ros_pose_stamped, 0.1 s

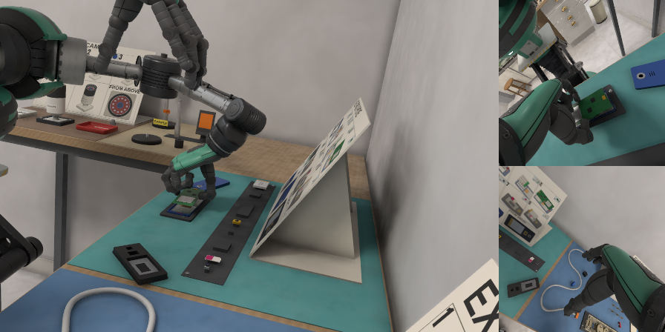R 480 -189 307, 0 0 -100, 100 0 0, 96, tips 15 -12 123, 21 106 124, 4 106 125, -13 107 122, -28 104 102. L 469 148 22, 2 4 -100, 100 -1 2, 24, tips 16 -20 107, 17 -73 107, 6 -45 65, -10 -41 58, -22 -41 52. Base. Camera 666 -713 359, -9 96 -27, 98 13 14
right_pose: {position: {x: 0.4802, y: -0.1892, z: 0.3072}, orientation: {x: -0.707, y: -0.707, z: 0.000, w: 0.000}}
right_gripper: {position: 0.0960}
right_thumb: {thumb_x: 0.0149, thumb_y: -0.0120, thumb_z: 0.1231}
right_index: {index_x: 0.0211, index_y: 0.1056, index_z: 0.1242}
right_middle: {middle_x: 0.0039, middle_y: 0.1063, middle_z: 0.1253}
right_ring: {ring_x: -0.0125, ring_y: 0.1067, ring_z: 0.1216}
right_little: {little_x: -0.0281, little_y: 0.1044, little_z: 0.1022}
left_pose: {position: {x: 0.4693, y: 0.1480, z: 0.0219}, orientation: {x: -0.711, y: -0.703, z: -0.023, w: 0.008}}
left_gripper: {position: 0.0239}
left_thumb: {thumb_x: 0.0164, thumb_y: -0.0200, thumb_z: 0.1066}
left_index: {index_x: 0.0165, index_y: -0.0730, index_z: 0.1075}
left_middle: {middle_x: 0.0064, middle_y: -0.0447, middle_z: 0.0648}
left_ring: {ring_x: -0.0103, ring_y: -0.0414, ring_z: 0.0578}
left_little: {little_x: -0.0217, little_y: -0.0411, little_z: 0.0522}
base: {forward: 0.0000, left: 0.0000, turn_left: 0.000}

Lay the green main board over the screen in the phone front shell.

right_pose: {position: {x: 0.4804, y: -0.1888, z: 0.3075}, orientation: {x: -0.707, y: -0.707, z: 0.000, w: 0.000}}
left_pose: {position: {x: 0.4669, y: 0.1463, z: 0.0140}, orientation: {x: -0.735, y: -0.678, z: -0.020, w: 0.007}}
left_gripper: {position: 0.0086}
left_thumb: {thumb_x: 0.0165, thumb_y: -0.0228, thumb_z: 0.1055}
left_index: {index_x: 0.0169, index_y: -0.0690, index_z: 0.1061}
left_middle: {middle_x: 0.0064, middle_y: -0.0448, middle_z: 0.0648}
left_ring: {ring_x: -0.0105, ring_y: -0.0416, ring_z: 0.0577}
left_little: {little_x: -0.0212, little_y: -0.0407, little_z: 0.0523}
base: {forward: 0.0001, left: 0.0000, turn_left: 0.000}
